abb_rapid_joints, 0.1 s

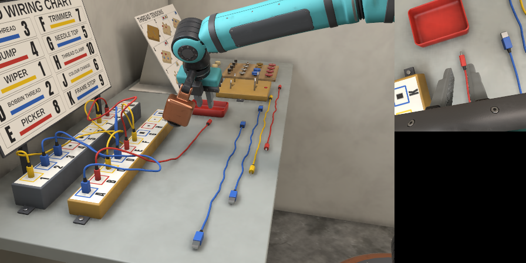R joints 4 1 106 -31 74 -83, 653 -152 78, -2 -50 -87, -100 2 0, 22. Base. Camera 359 843 455, 28 -87 -41, -95 -31 0
MoveAbsJ [4.0,1.1,106.1,-31.2,73.9,-83.4], vmax, fine, tool0;
g_MoveTo 21.7;
Set_base [0.0,0.0,0.0];

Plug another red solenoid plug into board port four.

MoveAbsJ [5.9,1.5,108.8,-31.8,69.9,-84.1], vmax, fine, tool0;
Set_base [-0.1,0.0,0.0];
